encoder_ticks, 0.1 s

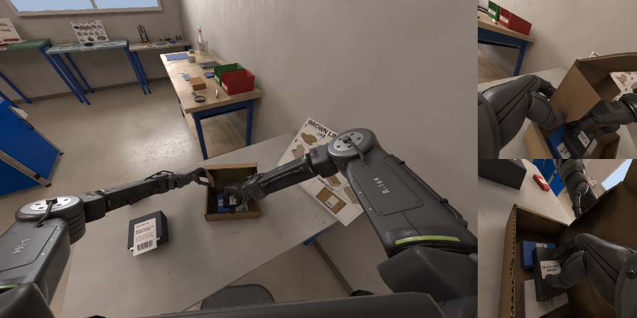R joints 84 19 -133 94 18 -22 84, 480 -2 62, 3 3 -100, 64 76 4, 33, tips 12 17 105, 18 62 106, 3 62 105, -11 63 102, -23 64 91. L joints 60 39 -100 66 7 36 130, 539 86 128, -29 -88 -38, -95 32 0, 27, tips 12 -23 103, 17 -63 105, 3 -64 104, -11 -64 102, -23 -65 92. Torso joints 831. Base. Camera 130 -4 701, 68 -5 -74, -7 -100 0
3003,2266,540,3114,2254,1793,3000,33,12,17,105,18,62,106,3,62,105,-11,63,102,-23,64,91,2725,2490,915,2803,2131,2463,3522,27,12,-23,103,17,-63,105,3,-64,104,-11,-64,102,-23,-65,92,831,0,0,2048

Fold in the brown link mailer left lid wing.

2970,2277,559,3100,2220,1793,3002,36,13,13,106,18,63,106,3,62,105,-11,63,102,-23,64,91,2718,2496,935,2844,2151,2391,3519,6,13,-27,103,17,-54,104,3,-61,104,-11,-59,102,-23,-60,92,830,0,0,2048
